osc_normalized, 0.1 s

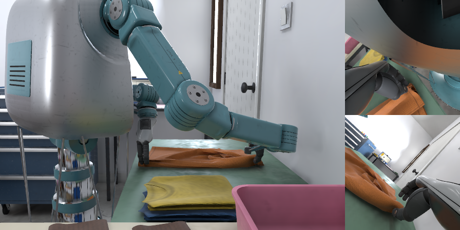R 421 -426 827, 41 40 -82, 61 55 57, 35, tips 15 22 125, 21 72 126, 4 72 126. L 159 -165 808, 15 14 -98, 66 73 20, 0, tips 13 -44 122, 21 -55 124, 5 -54 125. Base. Camera -451 -872 1097, 72 68 -15, 69 -73 1

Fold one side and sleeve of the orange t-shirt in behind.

[-0.009, -0.012, 0.039, 0.000, 0.000, 0.000, 0.22, 0.000, 0.000, 0.000, 0.000, 0.007, 0.000, 0.000, 0.008, 0.000, 0.000, 0.000, 0.000, 0.000, 0.000, 0.000, 1.00, 0.000, 0.000, 0.000, 0.000, 0.000, 0.000, 0.000, 0.000, 0.000, 0.000, 0.000, 0.000]
